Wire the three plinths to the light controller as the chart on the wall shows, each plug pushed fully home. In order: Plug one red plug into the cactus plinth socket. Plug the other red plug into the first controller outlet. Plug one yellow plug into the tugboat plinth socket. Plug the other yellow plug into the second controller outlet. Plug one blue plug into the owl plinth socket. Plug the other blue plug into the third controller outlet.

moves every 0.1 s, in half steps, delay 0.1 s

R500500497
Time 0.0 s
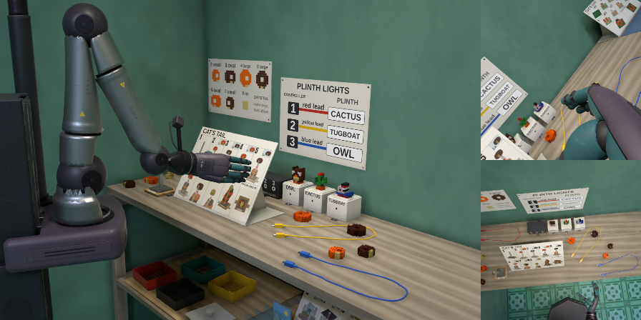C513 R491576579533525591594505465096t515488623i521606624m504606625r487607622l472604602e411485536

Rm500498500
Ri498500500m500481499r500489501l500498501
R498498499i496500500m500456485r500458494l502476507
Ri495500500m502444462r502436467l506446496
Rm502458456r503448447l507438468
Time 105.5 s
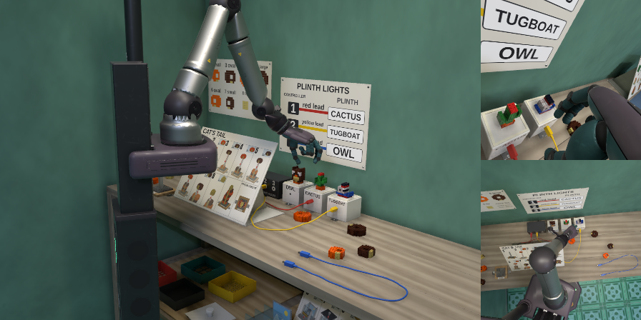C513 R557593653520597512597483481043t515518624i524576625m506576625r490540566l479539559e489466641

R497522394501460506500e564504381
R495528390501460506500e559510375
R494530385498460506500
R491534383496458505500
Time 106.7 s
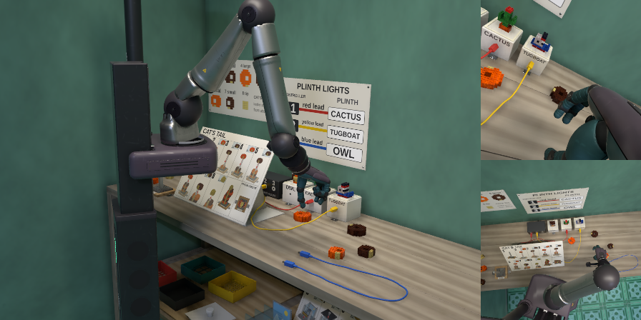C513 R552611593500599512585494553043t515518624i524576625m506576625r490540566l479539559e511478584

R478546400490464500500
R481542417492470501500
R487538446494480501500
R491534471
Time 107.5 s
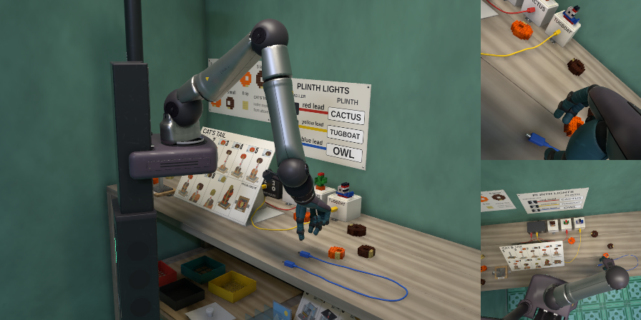C513 R548625570497600504567499574043t515518624i524576625m506576625r490540566l479539559e518492573

hold
hold
R498498503
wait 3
R496526502499492502500t500505500i500495500m500495500
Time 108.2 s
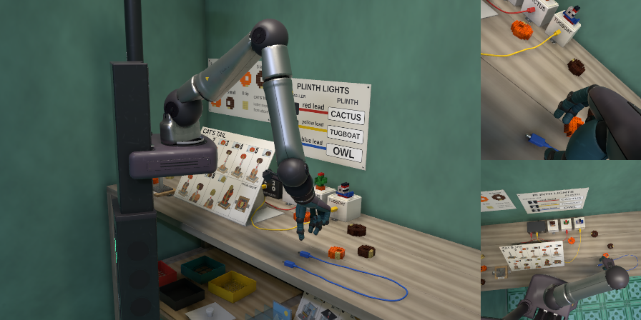C513 R548625571497600504567499574043t515518624i524576625m506576625r490540566l479539559e518492573

R495552504499488502500
R494568505i500495500m500495500e524558473
R495566504500494500500t500504500i500495500m500495500e518554471
R496550502t500504500i500495500m500495500
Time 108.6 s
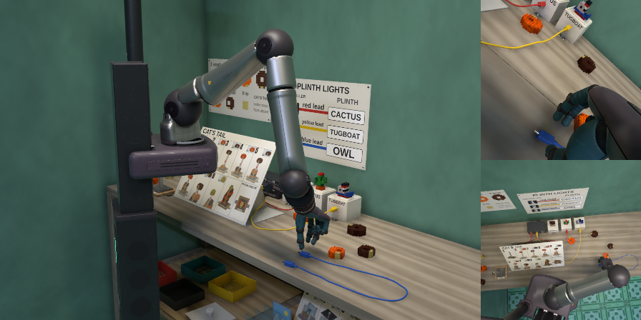C513 R547634571495600503563500578033t515523624i524570625m506570625r490540566l479539559e521498571

R496534502t500504500i500495500m500495500
R499518502t500504500i500495500m500495500
Rt500504500i500495500m500495500
R497500500t500505500i500495500m500495500
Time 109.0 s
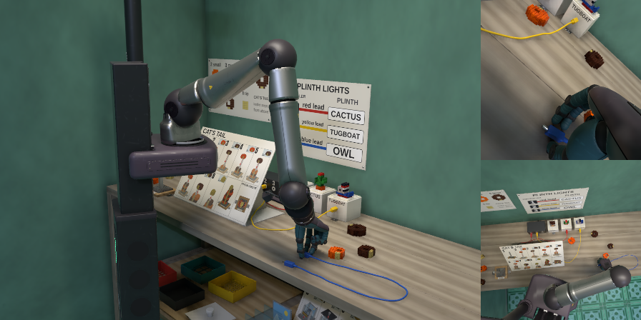C513 R547640571495600503562500578022t515527624i524564625m506564625r490540566l479539559e523504568

Rt500505500i500495500m500495500
Rt500505500i500495500m500495500
Rt500505500i500494500m500495500
Rt500503500i500494500m500495500
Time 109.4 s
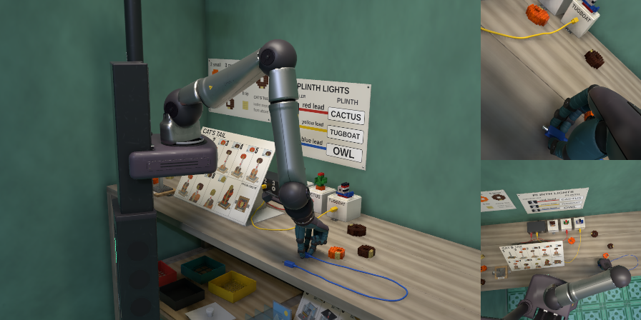C513 R547640571496600503562500578011t515532625i524558626m506559625r490540566l479539559e523504568

Rt501506498i499497499m500498499
Rt502516495i498494497m500495497r500500498l500500498
Rt503525490i497490495m499491494r500500497
Rt503526490i497488495m499489494l501500497
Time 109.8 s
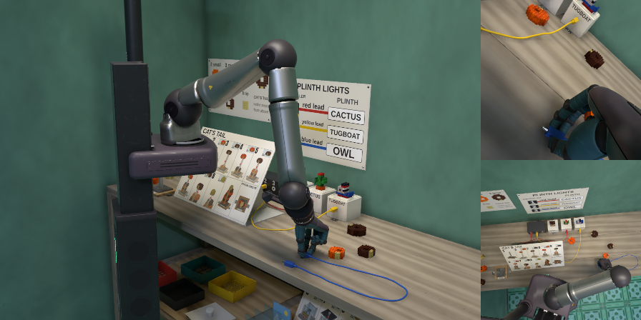C513 R547640571496600503562500578009t515534624i524557626m506557625r490540565l479539558e523504568

R499496502i497486495m499488494r500500497
R499486502r500500497l501501497
R499470502500502500500
R496450505501506498500t503525490r500500497l500500498
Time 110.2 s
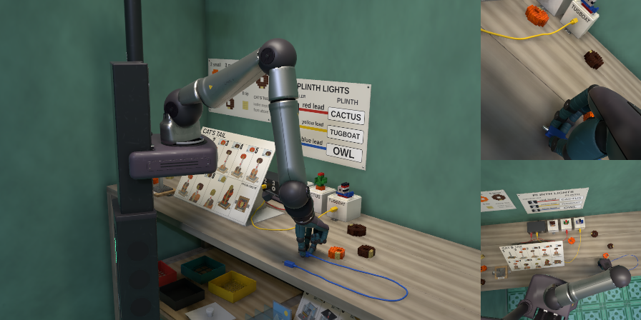C513 R547639571496600503562500578007t515534624i523557626m505557625r490540561l479540555e523504568

R497436510500514497500l500500498
R497434518501526496500m500489495r500501497l500500498
R498442523501534496500
R497452528502540494500l500501498
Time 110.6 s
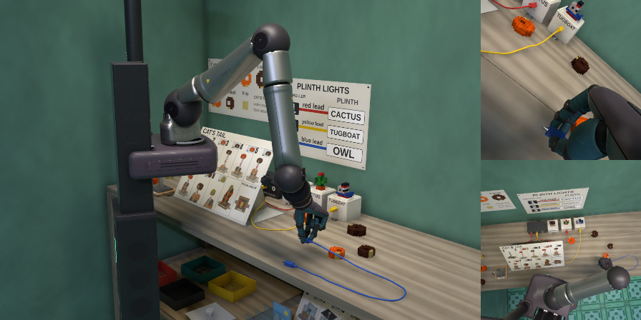C513 R547628573498600504571499571007t515534624i523557626m506557625r490540558l479540553e519494571

R498460530502542494500r499501498
R497464532501544496500
R497466535501544496500e471460513
R497466538501542496500r500502499l500501500
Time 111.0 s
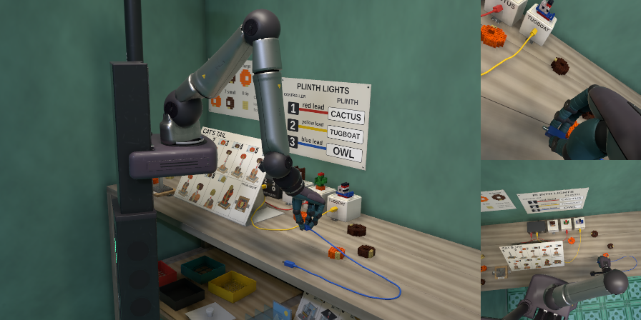C513 R547621579502600505587496550007t515534624i523557626m506557625r490541556l479541551e513486574

R498466540501542496500
R498464543501542498500
R499464546503544500500
R502462548503544500500
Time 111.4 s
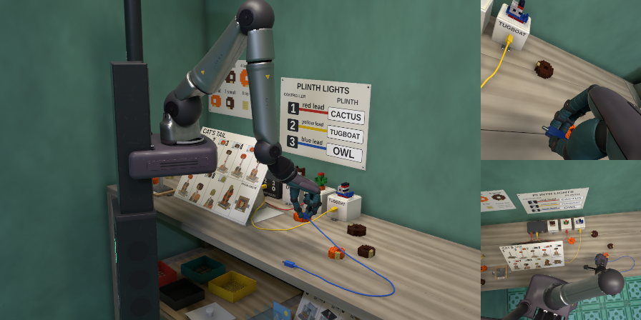C513 R547615586505600504597494525007t515534624i523557626m506557625r490543556l478542551e509479579

R502462551503544500500
R500462554504544501500
R501462557506542502500
R501462560507542500500
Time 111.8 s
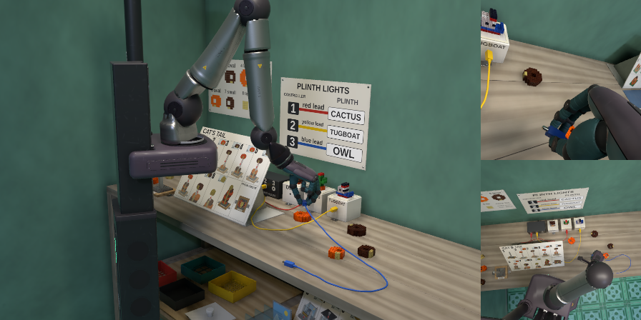C513 R548608596506600505600494498007t515534624i523557626m506557625r490543556l478542551e507472593

R503460564507542500500
R504458570506544499500
R502458576506544499500
R500460582504540498500
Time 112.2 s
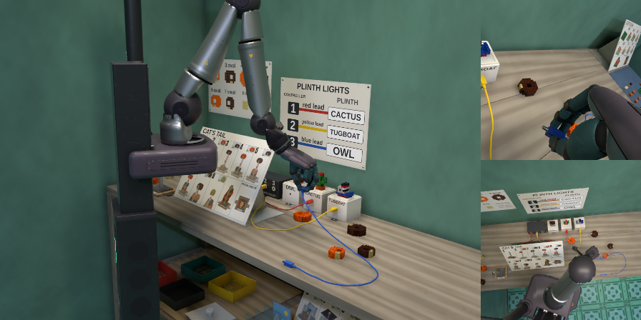C513 R549601608508599508596495471007t515534624i523557626m506557625r490543556l478542551e501466609

R501462584504536498500
R501464587502532497500
R502466593502528497500
R501468597501526496500e445496562
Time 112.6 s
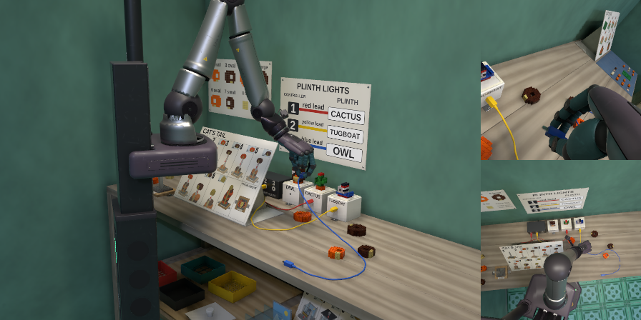C513 R550594623511599507587494451007t515534624i523557626m506557625r490543556l478542551e490462628

R500468606501522496500
R497472614498520496500
R495478620497518498500
R492490623496518499500
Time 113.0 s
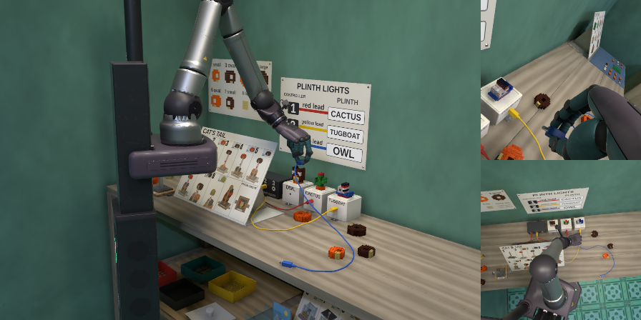C513 R551588643516599505579491440007t515534624i523557626m506557625r490543556l478542551e482462637

R489510621496518502500
R484532617498520503500t502525490i498487494m499488494
R481558602501518506500
R476580584503518510500
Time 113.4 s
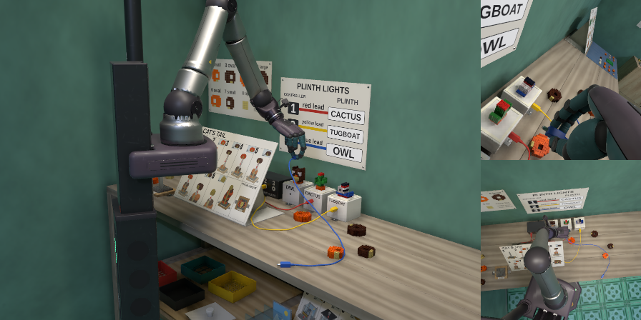C513 R549591665515599501572490431007t514534624i523556626m506557625r490543556l478542551e485467647

R474598563505516511500e540572578
R472608549505514511500e539576575
R473614540505512511500e536580570
R475614534506512509500e536584563
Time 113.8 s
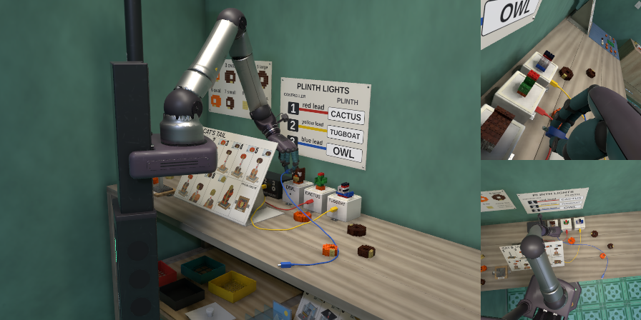C513 R544609677509600501565495424007t514534624i523556625m506557625r490543556l478542551e492479662

R484602523505508506500e527578554
R490586510
R496564502
R497544498
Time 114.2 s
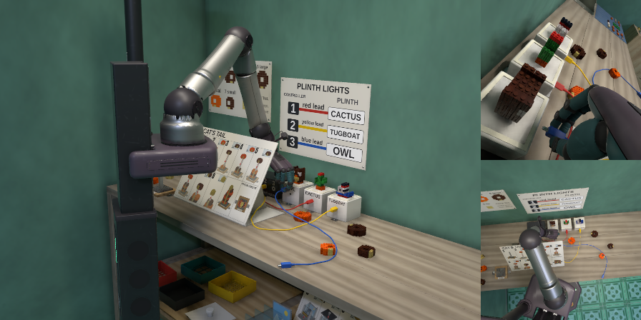C513 R541627681505600503562499421007t514534624i523556625m506557625r490543556l478542551e497493672

R500522497
R500508497
hold
hold
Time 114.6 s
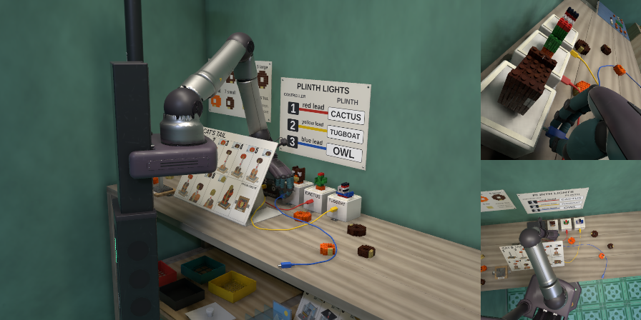C513 R542632681505600504562500422007t514534624i523556625m506557625r490543556l478542551e499498675

hold
hold
R498498496
R499498494
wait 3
R500498500500502500500
R502498504
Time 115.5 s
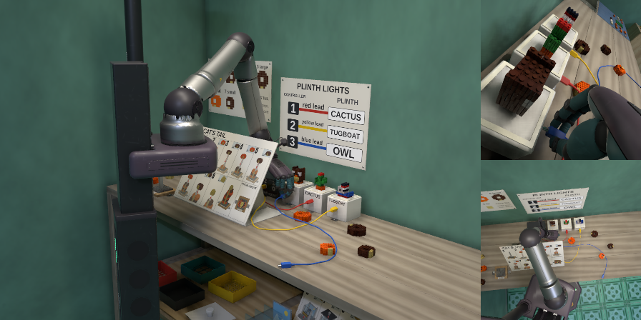C513 R542632681505600504562499422007t514534624i523556625m506557625r490543556l478542551e499498675

R504500505
R505500506
R505498506t504525490i498488495
R506498505
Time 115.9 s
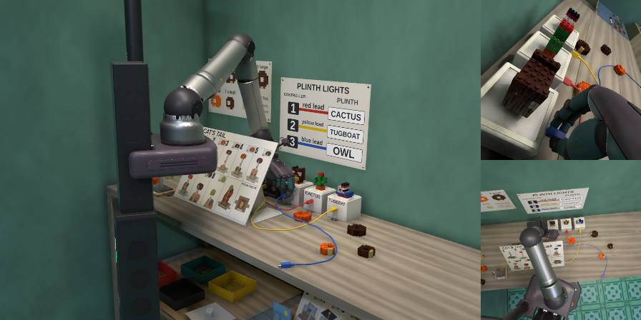C513 R543632682505600503561499421007t514534624i523556625m506557625r490543556l478542551e499499675

R505498504
R505498504
R503498502
hold
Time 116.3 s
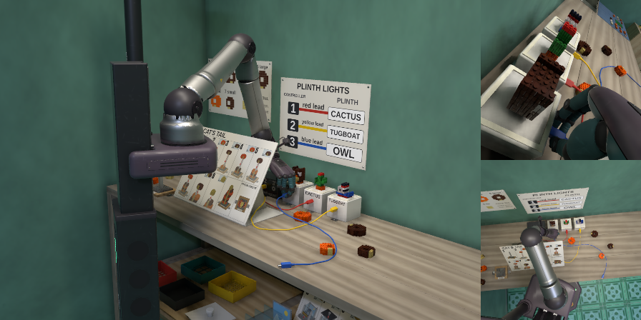C513 R543632683505600503561499421007t514534624i523556625m506557625r490543556l478542551e500499674

hold
R503500502500508500500t506535483i497483492m499483490
R503500502500514500500t507538480i496481491m499481489
R505500504500518500500t507539479i496480491m499480488
